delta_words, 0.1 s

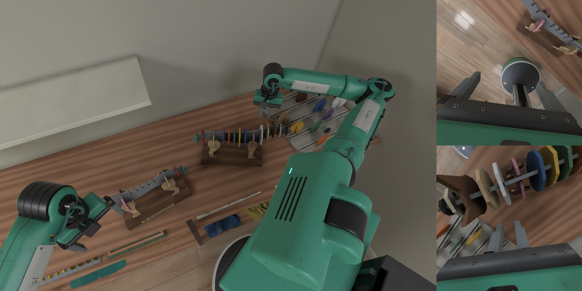R 176 764 660, -1 100 -4, -97 0 23, 22. L -336 614 148, 1 100 0, 62 0 78, 110. Base. Camera 994, -3 83 55, 100 4 0

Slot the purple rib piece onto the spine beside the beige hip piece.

R right 48 down 5 away 24 cw 6 L right 0 B500500500
